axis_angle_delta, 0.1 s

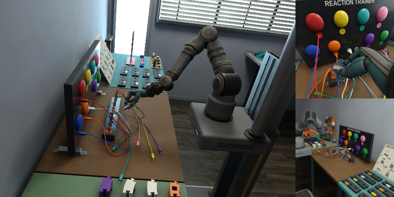R 500 -3 169, 46 61 -64, 80 -60 0, 2, tips 13 28 105, 13 48 106, 5 38 55. Base. Camera 488 941 734, -7 -88 -48, -99 2 12

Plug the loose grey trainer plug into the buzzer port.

position: 1.9 -4.2 2.9; rotation: 0.00 0.00 -1.00 13.0; gripper: 0.0; thumb: 0.0 0.9 -0.2; index: 0.1 -0.9 -0.3; middle: 0.0 0.0 0.0
base: 0.0 0.0 0.0
